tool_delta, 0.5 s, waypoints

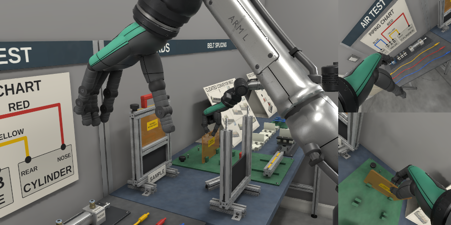R 161 362 1250, -4 100 2, -89 -4 46, 0, tips 15 38 124, 23 53 124, 5 52 125, -10 43 56, -22 42 51. L -55 105 440, 0 100 0, 85 0 -52, 96, tips 15 12 123, 21 -106 124, 4 -106 125, -13 -107 122, -28 -104 102. Base. Camera 465, 0 21 98, 100 2 0

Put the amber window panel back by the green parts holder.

R500500498500500500505t500498500i500503500m500503500r500500500l500500500 L500500500 B500500500
